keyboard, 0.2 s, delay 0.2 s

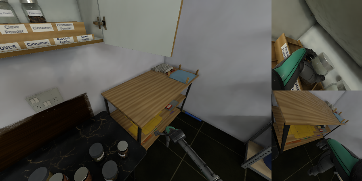R 219 693 398, 1 100 0, 19 0 98, 90, tips 15 -5 124, 21 100 125, 4 100 126, -13 100 122, -28 100 105. L -779 -30 444, -37 1 93, 93 2 37, 72, tips 15 -4 125, 20 -92 125, 3 -91 125, -13 -90 122, -27 -88 109. Base. Head 0 36. Camera 1530, 0 58 81, 100 0 0

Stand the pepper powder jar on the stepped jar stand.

L> d1 r2 s1 x15
